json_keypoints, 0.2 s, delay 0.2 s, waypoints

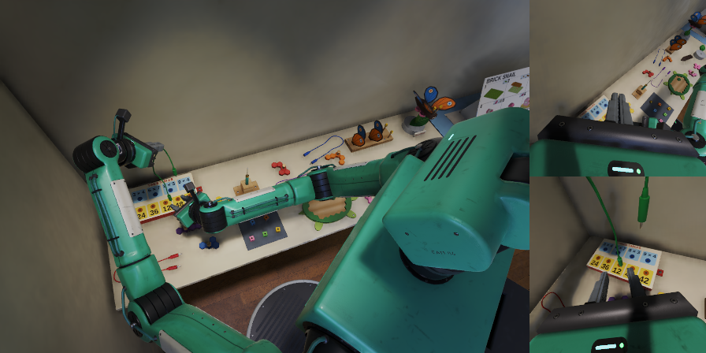R 648 19 159, 81 -3 -58, -4 -100 0, 35. L 710 -12 383, 7 -74 -67, -100 -10 1, 1. Base. Camera 181 268 1108, 27 -46 -85, -80 -60 6
{"right": {"points": [551.0, 22.6, 228.7, 649.3, 46.8, 158.7, 647.3, -7.9, 158.5]}, "left": {"points": [701.9, 76.6, 462.6, 699.8, -13.5, 382.6, 720.7, -11.4, 382.5]}, "base": [0.0, 0.0, 0.000]}

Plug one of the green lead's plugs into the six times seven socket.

{"right": {"points": [550.6, 21.8, 228.3, 649.0, 46.7, 158.6, 647.6, -8.1, 158.6]}, "left": {"points": [701.9, 76.5, 462.7, 700.1, -13.5, 382.7, 720.3, -11.5, 382.6]}, "base": [0.2, -0.2, 0.000]}
